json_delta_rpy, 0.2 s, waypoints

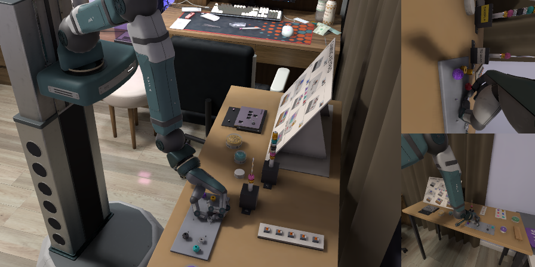R 587 -232 8, 25 -65 -71, 93 36 0, 3, tips 18 33 106, 18 59 108, 7 43 71. Camera 866 -935 828, -33 74 -58, 91 41 1

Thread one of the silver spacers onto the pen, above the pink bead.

{"arm": {"position": {"x": 0.0, "y": 0.0, "z": 10.0}, "rotation": {"roll": -0.1, "pitch": -0.1, "yaw": 0.4}, "grip": 0.00, "thumb": {"thumb_x": -0.2, "thumb_y": 1.0, "thumb_z": -0.9}, "index": {"index_x": 0.1, "index_y": -2.6, "index_z": -1.1}, "middle": {"middle_x": 0.0, "middle_y": 0.0, "middle_z": -2.6}}}
